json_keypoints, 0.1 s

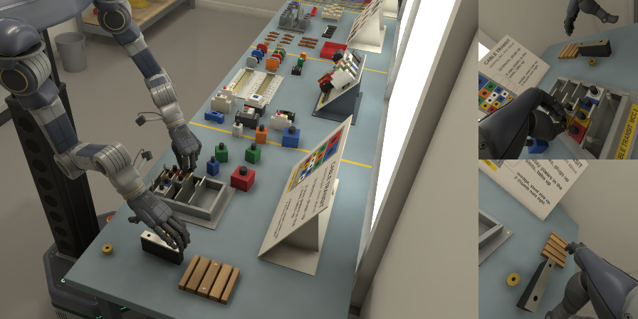R 480 -314 97, -1 -9 -100, 100 -10 0, 96, tips 15 -36 106, 21 130 107, 4 130 108, -12 131 105, -31 124 85. L 421 -27 77, 4 -3 -100, -85 52 -5, 7, tips 15 -35 125, 25 -57 126, 6 -57 125, -10 -43 56, -22 -42 51. Base. Camera 877 -953 960, -22 74 -63, 95 32 5
{"right": {"points": [481.2, -303.9, 216.9, 421.9, -308.6, 97.6, 537.3, -319.8, 97.1], "thumb": [14.9, -36.1, 105.8], "index": [20.9, 129.6, 107.0], "middle": [4.0, 130.4, 108.4], "ring": [-12.4, 131.0, 104.9], "little": [-30.7, 123.9, 84.8]}, "left": {"points": [417.1, -23.3, 196.5, 410.1, -19.8, 76.0, 432.9, -33.7, 77.2], "thumb": [15.2, -35.4, 124.8], "index": [24.9, -57.5, 126.0], "middle": [6.3, -56.8, 125.5], "ring": [-10.3, -42.6, 55.9], "little": [-21.8, -41.8, 50.7]}, "base": [0.0, 0.0, 0.000]}

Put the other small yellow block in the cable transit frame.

{"right": {"points": [481.4, -303.6, 216.9, 422.2, -308.5, 97.7, 537.6, -319.6, 97.1], "thumb": [15.0, -35.6, 106.5], "index": [20.8, 129.5, 107.1], "middle": [4.0, 130.2, 108.1], "ring": [-12.3, 131.2, 104.8], "little": [-30.8, 124.5, 84.1]}, "left": {"points": [417.5, -22.6, 198.9, 408.5, -18.1, 78.3, 435.4, -34.5, 79.8], "thumb": [15.2, -32.4, 123.8], "index": [24.9, -60.5, 125.0], "middle": [6.3, -59.8, 124.5], "ring": [-9.7, -42.1, 55.6], "little": [-21.4, -41.8, 50.6]}, "base": [0.0, -0.1, 0.000]}
